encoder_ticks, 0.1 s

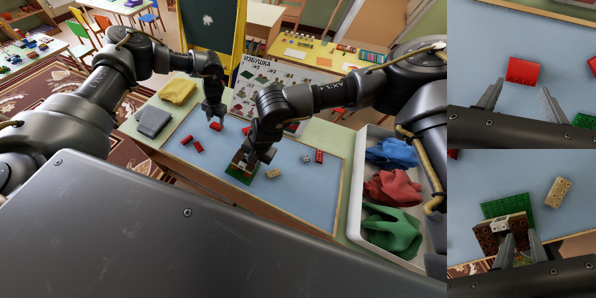R joints 96 -2 -111 111 -68 -2 35, 403 -8 123, 0 0 -100, -22 -97 0, 25. L joints 88 24 -111 80 -68 2 137, 584 225 72, -1 0 -100, -18 -98 0, 63. Torso joints 725. Base. Camera 128 21 665, 47 16 -87, 33 -95 0
3142,2022,783,3311,1273,2020,2444,25,3050,2320,785,2963,1272,2065,3602,63,725,0,0,2048

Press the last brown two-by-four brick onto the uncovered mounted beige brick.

3130,2023,775,3301,1280,2013,2428,0,3049,2318,784,2958,1273,2068,3599,63,725,0,0,2048
